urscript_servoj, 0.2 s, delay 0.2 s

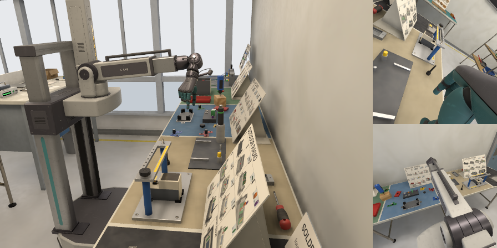R joints 1 95 95 -36 -104 103, 606 -119 209, 3 0 -100, -34 -94 -1, 28, tips 15 15 122, 15 80 123, 6 36 87, -9 31 78, -18 32 70. Torso joints 678. Base. Camera 780 -1444 587, -14 93 -34, 99 14 -3
servoj([0.0189, 1.6597, 0.095, -0.6288, -1.8082, 1.7985])
rq_move(179)
set_thumb([0.015, 0.015, 0.122])
set_index([0.015, 0.080, 0.123])
set_middle([0.006, 0.036, 0.087])
set_ring([-0.009, 0.031, 0.078])
set_little([-0.018, 0.032, 0.070])
set_torso([0.678])
set_base([0.000, 0.000, 0.0000])

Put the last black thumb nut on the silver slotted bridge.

servoj([0.0197, 1.6599, 0.095, -0.6280, -1.8078, 1.7978])
set_thumb([0.015, 0.016, 0.122])
set_index([0.015, 0.079, 0.123])
set_little([-0.018, 0.033, 0.070])
set_base([0.011, 0.033, -0.0011])
